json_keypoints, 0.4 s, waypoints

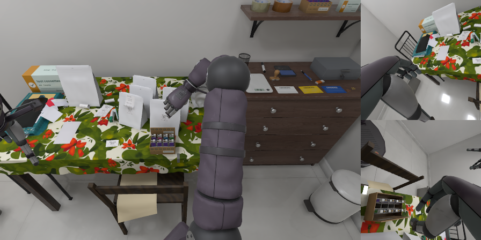R 525 -516 225, 45 7 -89, -17 99 0, 6, tips 15 25 139, 16 57 140, 7 35 80, -9 32 70, -22 31 63. L 584 -3 389, 0 0 -100, -100 0 0, 114, tips 15 24 137, 21 -109 141, 4 -109 141, -13 -110 136, -28 -111 118. Camera 30 -61 837, 50 -51 -70, -72 -70 0
{"right": {"points": [470.8, -524.6, 331.2, 527.5, -528.7, 224.8, 523.1, -502.8, 224.7], "thumb": [15.0, 24.8, 139.5], "index": [15.6, 57.0, 140.2], "middle": [6.6, 35.1, 79.6], "ring": [-8.7, 32.3, 70.0], "little": [-22.3, 31.4, 62.7]}, "left": {"points": [583.8, -3.1, 509.4, 516.4, -2.9, 389.6, 650.6, -2.8, 389.3], "thumb": [15.0, 24.4, 137.4], "index": [21.1, -109.2, 140.6], "middle": [4.0, -109.3, 140.5], "ring": [-12.6, -110.0, 135.9], "little": [-28.1, -111.1, 118.1]}}

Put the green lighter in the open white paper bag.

{"right": {"points": [464.0, -514.4, 237.7, 520.3, -516.8, 130.9, 515.1, -490.2, 131.0], "thumb": [15.1, 24.4, 139.9], "index": [15.5, 58.5, 140.6], "middle": [6.5, 35.2, 79.8], "ring": [-8.9, 32.3, 69.3]}, "left": {"points": [583.6, -3.0, 509.5, 516.4, -3.0, 389.6, 650.6, -2.8, 389.4]}}
